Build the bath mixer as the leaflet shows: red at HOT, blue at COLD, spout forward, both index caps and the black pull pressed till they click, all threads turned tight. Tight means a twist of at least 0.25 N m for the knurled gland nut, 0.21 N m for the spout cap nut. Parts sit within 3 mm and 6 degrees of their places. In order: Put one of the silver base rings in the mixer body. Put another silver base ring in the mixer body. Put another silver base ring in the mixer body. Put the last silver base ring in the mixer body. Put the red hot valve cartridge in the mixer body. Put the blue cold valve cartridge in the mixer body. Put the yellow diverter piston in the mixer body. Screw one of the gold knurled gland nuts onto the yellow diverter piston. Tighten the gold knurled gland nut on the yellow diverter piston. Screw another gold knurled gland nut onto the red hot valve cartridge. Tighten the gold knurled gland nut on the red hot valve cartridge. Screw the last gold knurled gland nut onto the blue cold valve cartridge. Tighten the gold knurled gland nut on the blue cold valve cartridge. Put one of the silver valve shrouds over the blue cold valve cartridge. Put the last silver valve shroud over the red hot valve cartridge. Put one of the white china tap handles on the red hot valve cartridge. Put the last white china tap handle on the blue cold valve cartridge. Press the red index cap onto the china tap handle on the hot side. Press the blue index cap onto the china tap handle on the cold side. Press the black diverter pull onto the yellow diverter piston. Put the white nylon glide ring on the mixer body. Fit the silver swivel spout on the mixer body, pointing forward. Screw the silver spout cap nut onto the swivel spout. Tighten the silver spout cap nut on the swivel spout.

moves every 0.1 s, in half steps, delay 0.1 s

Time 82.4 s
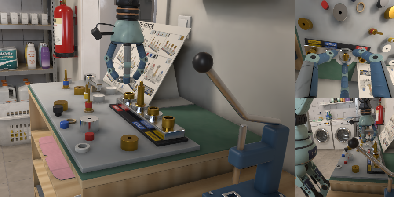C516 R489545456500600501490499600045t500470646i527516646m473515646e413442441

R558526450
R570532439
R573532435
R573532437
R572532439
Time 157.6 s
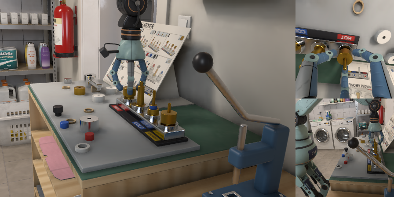C516 R489560483500600500480500598046t500469646i527516646m473516646e419454455

R500500500498390500500
R500500500498388500500
R500502500500388500500t500504500i496498500m504497500
R500500500500388500500
R500500500500398500500
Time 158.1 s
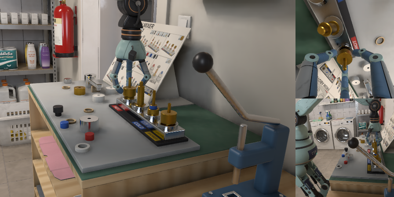C516 R489560483500600500405500531045t500470646i527515646m474515646e419455455

R500500502500436500500t500504500i496498500m501499500
R500500500500478498500t500499500i496498500m499501500
Rt500499500i500499500m501500500
Rt500510496i488492494m514492494
Rt500519492i478486487m524486487
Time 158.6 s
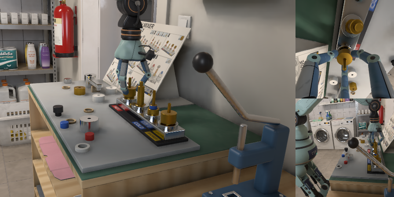C516 R489560483500600500402500482039t500472646i522514647m476514647e419454455

Rt500517493i479488489m521488489
R500498500500508500500t500520491i474485485m526485485
R500498500500548502500t500522490i473484483m528484483
R500498500500588502500
R500498500500606500500t500523489i471484482m529483482
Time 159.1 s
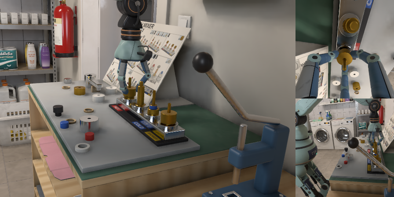C516 R489560483500600500400500498033t500475645i521512646m479512645e419455455

R500498500500610500500t500526487i467482478m532481478
R500498500502612500500t500529484i464480474m535479474
R500498500502612500500t500530483i463479472m536478472
R500498500500612500500
R500498500500612500500
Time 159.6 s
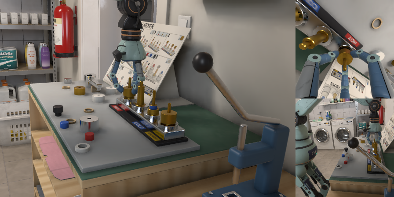C516 R490560483500600500446500584033t500476645i521512645m479513645e419455455

R500498500502612500500
R500498500502610500500
R500498500502612500500
R500498500500612500500
R500498500500612500500
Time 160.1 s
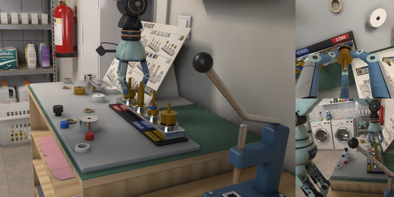C516 R490560483500600500546500589033t500476645i521512645m479513645e419455455

R500498500502612500500
R500498500502610500500
R500498500502610500500
R500498500502614500500
R500498500500614500500
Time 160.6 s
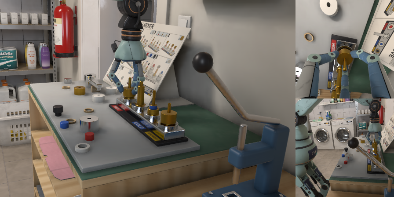C516 R490560483500600500600500505033t500476645i521512645m479513645e419455455

R500498500500610500500
R500498500500612500500i462480472
R500498500500612500500
R500498500500610498500
R500498500500612498500
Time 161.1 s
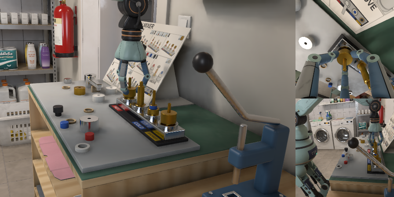C516 R489561483499600500553500415033t500476645i521513645m479513645e420455455

R500498500502612500500
R500498500502612500500
R500498500500612500500
R500498500500612500500
R500498500500606500500t500523489i470484481m529482481
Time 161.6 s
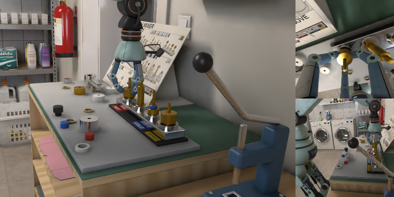C516 R490561483500600500453500412033t500476645i521513645m479512645e419455455

R500498500500566500500t500508497i489494495m511493495
R500498500500524500500t500499500i501500500m499500500
Rt500497500i502501500m498501500
Rt500497500i502501500m498501500
hold
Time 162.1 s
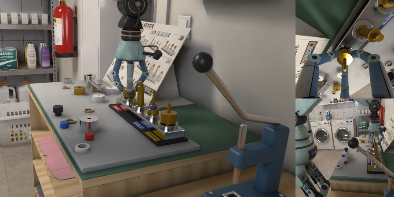C516 R490560483500600500416500446038t500473645i523514646m477514646e419455455

hold
R500500500500454500500t500501500
R500500500500406500500
R500500500498390500500
R500500500498390500500
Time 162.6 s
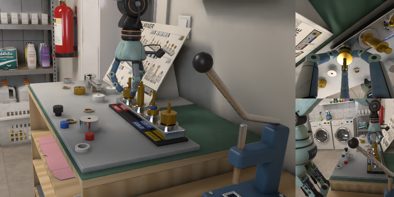C516 R490560483500600500448500414040t500472645i524515646m476514646e419455455

R500500500500390500500
R500500500500388500500
R500500500500390500500
R500500500500388500500
R500500500500390500500
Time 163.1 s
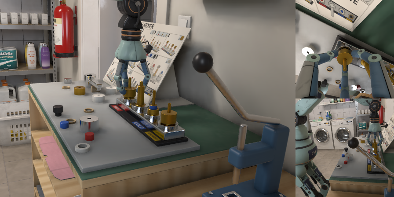C516 R490560483500600500548500412040t500472646i524515646m476514646e419455455

R500500500500390500500
R500500500500390500500
R500500500500388500500
R500500500498388500500
R500500500498390500500
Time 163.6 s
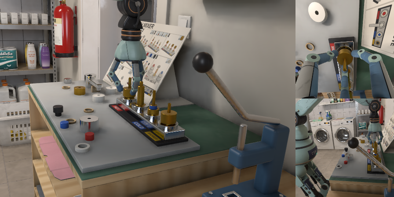C516 R489560483500600500600500498040t500472646i524515646m476514646e419455455

R500500500500388500500
R500500500500388500500
R500500500500386500500
R500500500500388500500
R500500500500390500500
